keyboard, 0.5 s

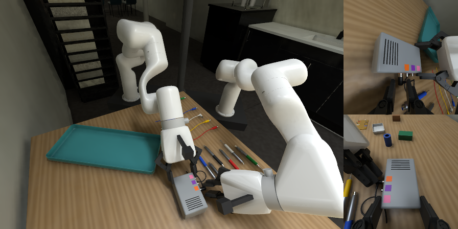R 57 477 257, 22 71 -67, -95 0 -31, 70. L 147 477 211, -66 67 32, -25 -61 75, 21. Camera 1413, 3 66 75, 100 -5 0

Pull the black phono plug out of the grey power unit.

R> x10 L> a5 f7 w3
